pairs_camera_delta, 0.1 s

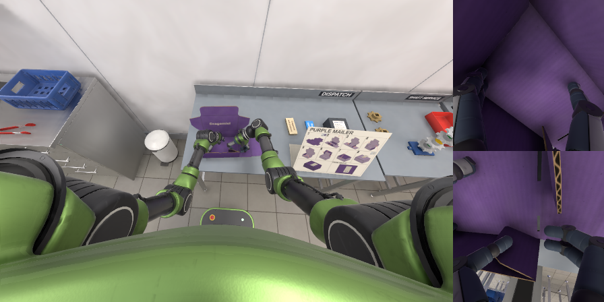R 66 -3 986, -20 58 79, 97 4 22, 45, tips 0 -32 130, 12 30 131, -12 30 131. L -76 -32 1020, -8 38 92, 75 -58 30, 126, tips 0 75 145, 12 -73 147, -12 -75 146. Base. Camera 916, 0 -44 -90

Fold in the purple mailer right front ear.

R: position x=-3 y=-1 z=+2 rotation rx=+1.4 ry=-6.0 rz=-6.5 grip=-1 thumb thumb_x=+0 thumb_y=+1 thumb_z=+0 index index_x=+0 index_y=-1 index_z=+0 middle middle_x=+0 middle_y=+0 middle_z=+0 | L: position x=-1 y=+6 z=+7 rotation rx=+0.1 ry=+0.2 rz=+0.3 grip=-9 thumb thumb_x=+0 thumb_y=-5 thumb_z=+2 index index_x=+0 index_y=-2 index_z=-1 middle middle_x=+0 middle_y=+16 middle_z=+6 | base forward=+0 left=+0 turn_left=+0.0
